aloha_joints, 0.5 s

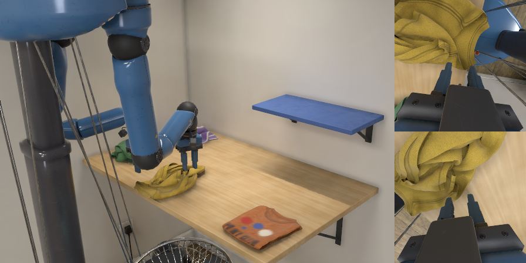R joints -25 2 104 0 -106 -46, 409 -61 87, -1 0 -100, 95 -32 -1, 31. L joints -37 -19 123 4 -101 -52, 267 56 89, 0 -9 -100, -100 0 0, 35. Torso joints 719. Base. Camera -616 -1298 815, 61 71 -34, 75 -66 -4
[-0.646, -0.331, 2.154, 0.070, -1.771, -0.909, 0.37, -0.440, 0.031, 1.806, 0.000, -1.844, -0.803, 0.33, 0.719, 0.000, 0.000, 0.000]

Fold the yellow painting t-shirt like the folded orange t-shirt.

[-0.586, -0.280, 2.075, 0.134, -1.709, -0.961, 0.37, -0.429, 0.250, 1.486, 0.001, -1.740, -0.624, 0.33, 0.719, 0.000, 0.000, 0.000]
